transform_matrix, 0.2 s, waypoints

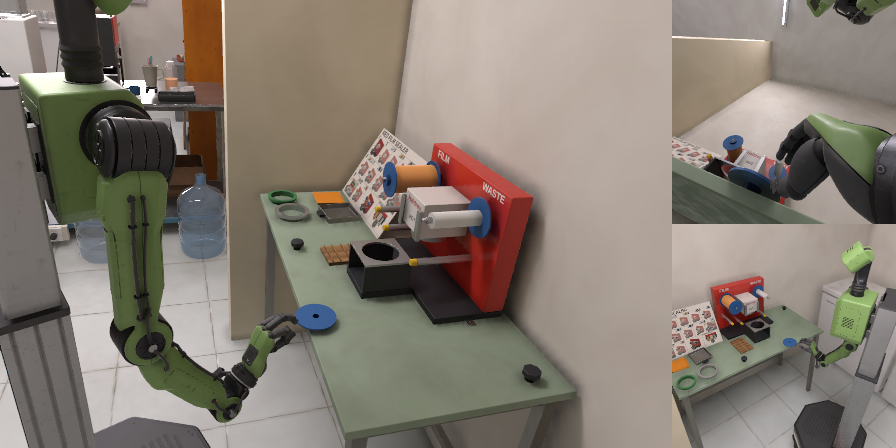R 379 -186 27, 100 5 0, 0 3 100, 26, tips 15 24 124, 23 64 125, 6 65 125, -10 40 66. Base. Camera -167 -953 775, 58 68 -44, 78 -62 8
matrix: -0.051 -0.004 0.999 0.379 0.998 0.030 0.051 -0.186 -0.030 1.000 0.002 0.027; gripper: 0.026; thumb: 0.015 0.024 0.124; index: 0.023 0.064 0.125; middle: 0.006 0.065 0.125; ring: -0.010 0.040 0.066
base: 0.000 0.000 0.000

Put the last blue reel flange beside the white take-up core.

matrix: -0.052 -0.002 0.999 0.379 0.998 0.031 0.052 -0.186 -0.031 1.000 0.001 0.027; gripper: 0.022; thumb: 0.015 0.027 0.124; index: 0.024 0.064 0.125; middle: 0.006 0.064 0.125
